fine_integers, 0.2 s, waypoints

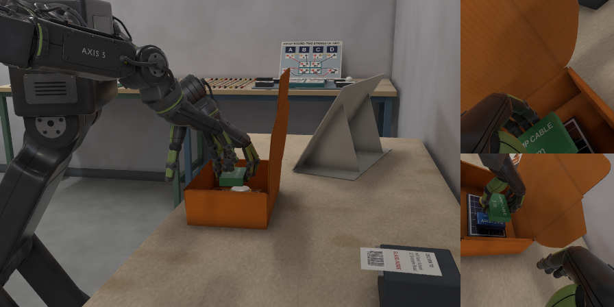R 313 -279 176, 0 0 -100, 82 57 0, 96, tips 15 -10 124, 21 103 125, 4 104 125, -13 105 122, -28 104 103. L 390 -48 91, 0 0 -100, -97 23 0, 49, tips 15 -14 125, 21 -78 125, 4 -78 125, -13 -77 121, -28 -75 109. Base. Camera 350 -1156 434, 3 97 -25, 100 -4 -2
31341,-27912,17595,14576,27810,-36,9600,1524,-1049,12358,2103,10275,12522,372,10432,12532,-1275,10531,12206,-2843,10389,10254,39039,-4842,9132,-19458,24615,8,4944,1508,-1383,12451,2123,-7841,12531,403,-7813,12517,-1288,-7750,12145,-2753,-7474,10911,0,0,0

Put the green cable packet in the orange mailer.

31365,-27884,17619,14662,27776,-6,9600,1513,-1168,12258,2113,10473,12498,374,10449,12530,-1274,10541,12213,-2852,10409,10260,39039,-4842,6632,-19593,24508,-126,3487,1509,-3995,11947,2065,-6353,12248,420,-7117,12349,-1236,-7347,12053,-2706,-7457,10919,1,18,3
